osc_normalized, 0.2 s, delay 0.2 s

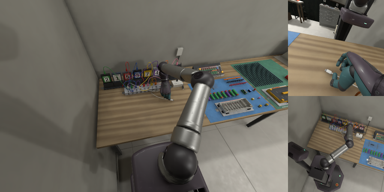R 511 -166 40, -13 -31 -94, -93 36 0, 13, tips 17 27 106, 18 66 108, 7 44 74, -10 40 67, -21 39 59. Base. Camera 17 138 758, 60 -12 -79, -19 -98 0

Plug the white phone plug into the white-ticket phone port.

[-0.015, -0.019, -0.045, -0.001, 0.002, -0.041, 0.74, 0.000, 0.000, 0.000, 0.000, 0.000, 0.000, 0.000, 0.000, 0.000, 0.000, 0.000, 0.000, 0.000, 0.000, 0.000, 0.000, 0.000, 0.000]
